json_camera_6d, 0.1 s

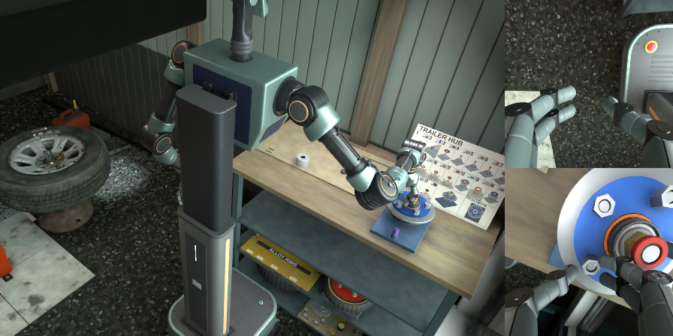R 562 123 1579, 2 79 61, 100 3 -8, 22, tips 0 -21 145, 12 19 147, -12 19 146. L -313 176 1964, -16 74 66, 72 54 -43, 30, tips 0 24 145, 12 -23 147, -12 -23 147. Base. Camera 2028, 6 -78 -62
{"right": {"position": [0.562, 0.123, 1.579], "rotation": [0.080, -0.608, 0.790, 0.997, 0.031, -0.077], "gripper": 0.022, "thumb": [0.000, -0.021, 0.145], "index": [0.012, 0.019, 0.147], "middle": [-0.012, 0.019, 0.146]}, "left": {"position": [-0.313, 0.176, 1.964], "rotation": [0.670, -0.406, 0.622, 0.724, 0.543, -0.426], "gripper": 0.030, "thumb": [0.000, 0.024, 0.145], "index": [0.012, -0.023, 0.147], "middle": [-0.012, -0.023, 0.147]}, "base": [0.000, 0.000, 0.000]}

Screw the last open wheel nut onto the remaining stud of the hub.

{"right": {"position": [0.563, 0.123, 1.578], "rotation": [-0.417, -0.579, 0.700, 0.909, -0.280, 0.310], "gripper": 0.023, "thumb": [0.000, -0.020, 0.145], "index": [0.012, 0.019, 0.147], "middle": [-0.012, 0.020, 0.146]}, "left": {"position": [-0.313, 0.176, 1.964], "rotation": [0.670, -0.406, 0.622, 0.724, 0.543, -0.426], "gripper": 0.030, "thumb": [0.000, 0.024, 0.146], "index": [0.012, -0.023, 0.147], "middle": [-0.012, -0.023, 0.147]}, "base": [0.000, 0.000, 0.000]}
